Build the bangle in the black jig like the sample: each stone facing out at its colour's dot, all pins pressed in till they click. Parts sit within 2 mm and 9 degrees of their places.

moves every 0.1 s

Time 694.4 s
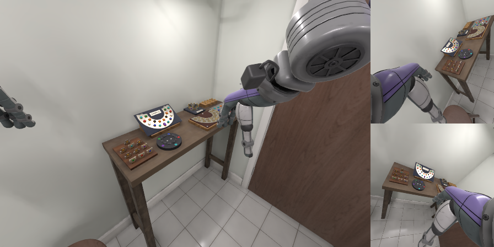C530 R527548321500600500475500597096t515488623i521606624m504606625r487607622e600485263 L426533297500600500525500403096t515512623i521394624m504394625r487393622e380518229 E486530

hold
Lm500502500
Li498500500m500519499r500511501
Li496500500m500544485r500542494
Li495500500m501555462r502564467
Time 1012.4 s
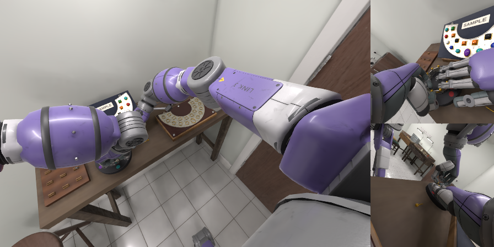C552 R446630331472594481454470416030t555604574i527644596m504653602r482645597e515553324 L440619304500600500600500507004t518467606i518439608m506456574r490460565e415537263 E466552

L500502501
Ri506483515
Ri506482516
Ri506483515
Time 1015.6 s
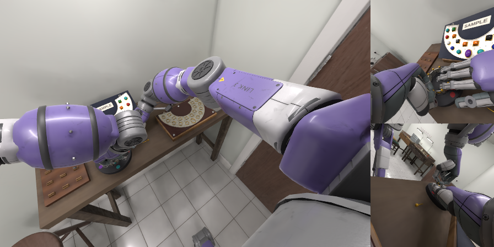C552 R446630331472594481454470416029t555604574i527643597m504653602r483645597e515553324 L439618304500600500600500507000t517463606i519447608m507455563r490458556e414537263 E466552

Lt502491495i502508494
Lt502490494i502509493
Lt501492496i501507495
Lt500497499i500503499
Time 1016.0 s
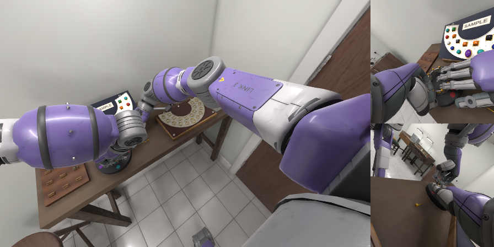C552 R446630331472594481454470416029t555604574i527643597m504653602r483645597e515553324 L439618304500600500600500507000t518463606i519447608m507455563r490457555e414537263 E466552

Lt500501500i500499500
Lt500502500i500498500
Lt500502500i500498500
Lt500503500i500497500
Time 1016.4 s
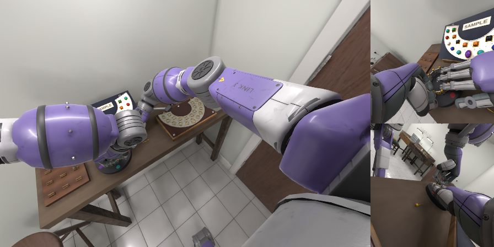C552 R446630331472594481454470416029t555604574i527643597m504653602r483645597e515553324 L439617304500600500600500507000t517465606i519446608m507455563r490457555e414536263 E466552

Lt500504500i499493500m500501502r500501502
Lt500502500m500501506r500501505
Lm500502507r500501505
Lm500501507r500501505
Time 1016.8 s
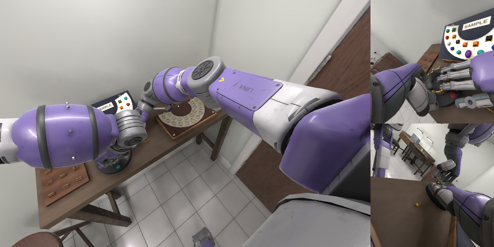C552 R446630331472594481454470416029t555604574i527643597m504653602r482645597e515553324 L439617304500600500600500507005t517468606i518439608m507457568r490458559e414536263 E466552

Lm500500505r500501505
L501501501500503500500m500500502r500501505
L501502502500505500500m500500502r500501504
L501502502500505500500m500499502
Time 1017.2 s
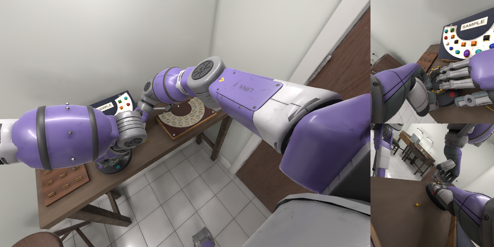C552 R446630331472594481454470416029t555604574i527643597m504653602r482645597e515553324 L440618304500600500600500503005t517468606i518439608m507457572r490459565e414536263 E466552

hold
hold
hold
L500502500
L499504500499499500500
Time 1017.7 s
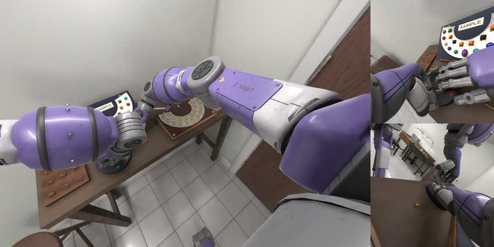C552 R446630331472594481454470416029t555604574i527643597m504653602r482645597e515553324 L440618304500600500600500501005t517468606i518439608m507456574r490460566e414536263 E466552

L499505500
L500504500
L500503500
L500502501
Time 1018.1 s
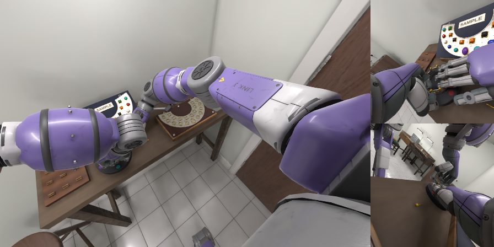C552 R446630331472594481454470416029t555604574i527643597m504653602r482645597e515553324 L439620304500600499600500502005t517468606i518439608m507456574r490460566e414538263 E466552

L500502501
hold
hold
hold
Lt500495501i500505500
